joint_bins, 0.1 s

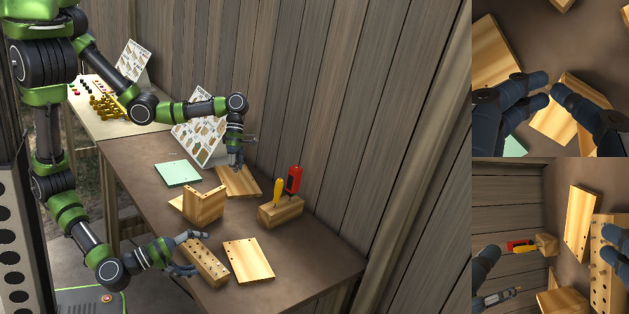R joints 59 -14 91 116 -80 66, 449 -406 1012, 94 16 -31, -29 -15 -95, 96, tips 0 -57 145, 12 56 146, -12 56 147. L joints -21 39 68 35 -104 86, 655 -46 1071, 18 3 -98, -51 -85 -12, 0, tips 0 9 146, 12 -10 147, -12 -8 146. Torso joints 759. Base. Camera 257 -1195 1781, 28 83 -48, 96 -26 11

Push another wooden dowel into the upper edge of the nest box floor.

128 128 128 128 128 128 195 128 128 128 128 128 128 128 128 128 128 123 133 131 132 143 0 128 128 128 128 128 128 128 128 128 128 128 128 128
